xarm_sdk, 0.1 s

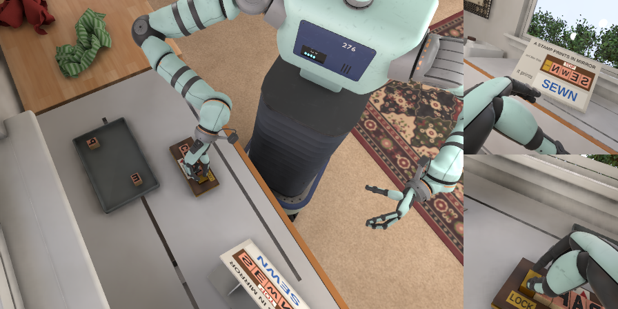R 472 -165 830, 26 39 -89, 86 -50 3, 3, tips 10 27 105, 13 50 105, 5 37 62. L 330 273 881, 33 -87 -36, -94 -33 -8, 81, tips 13 10 103, 18 -89 104, 3 -89 105. Base. Camera 731 44 1673, -39 -18 -90, -49 87 4
right.set_servo_cartesian([472.3, -165.3, 830.0, 177.8, -27.6, 60.8])
right.set_gripper_position(36)
right.move_thumb(9.6, 27.2, 104.7)
right.move_index(13.2, 49.6, 104.8)
right.move_middle(5.3, 36.7, 62.1)
left.set_servo_cartesian([330.1, 273.2, 881.2, -166.9, -68.4, -83.2])
left.set_gripper_position(850)
left.move_thumb(12.7, 10.3, 103.3)
left.move_index(17.8, -89.0, 104.3)
left.move_middle(3.4, -89.5, 105.3)
base.move(0.0, 0.0, 0.0)

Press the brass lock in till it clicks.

right.set_servo_cartesian([470.6, -165.2, 831.7, 177.6, -27.6, 60.8])
right.set_gripper_position(161)
right.move_thumb(10.3, 17.4, 104.2)
right.move_index(12.7, 59.0, 105.4)
right.move_middle(5.3, 36.5, 62.6)
left.set_servo_cartesian([328.8, 273.0, 882.1, -166.5, -68.4, -83.5])
base.move(-0.1, 0.1, 0.0)
